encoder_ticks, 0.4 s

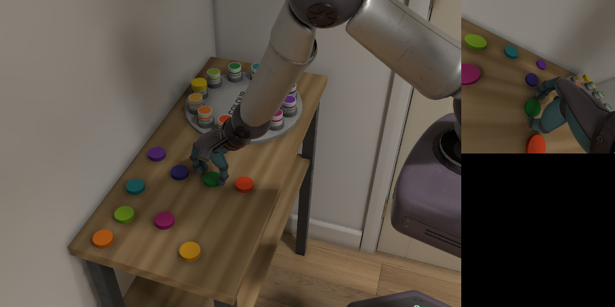R joints -37 54 -23 108 19 -11 18, 556 114 25, 0 -1 -100, 98 -18 0, 47, tips 15 16 124, 24 78 125, 7 78 125, -10 40 66, -21 39 59. Torso joints 702. Base. Camera 11 785 848, 44 -60 -66, -83 -56 -4
1633,2662,1786,3276,2260,1928,2257,47,15,16,124,24,78,125,7,78,125,-10,40,66,-21,39,59,702,0,0,2048

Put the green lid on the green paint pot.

1641,2685,1796,3267,2261,1912,2261,26,15,21,124,24,72,125,7,71,125,-11,40,66,-21,39,60,702,0,0,2048
